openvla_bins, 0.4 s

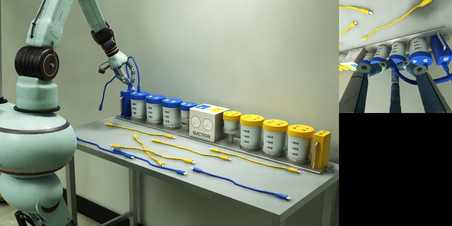R -183 -146 2190, 47 81 35, -4 -38 92, 10, tips 0 -19 144, 9 5 145, -8 4 145. Base. Camera 676, 0 -96 -27

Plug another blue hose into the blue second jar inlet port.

149 127 141 144 81 149 12 128 128 128 128 128 128 128 128 128 128 128 128
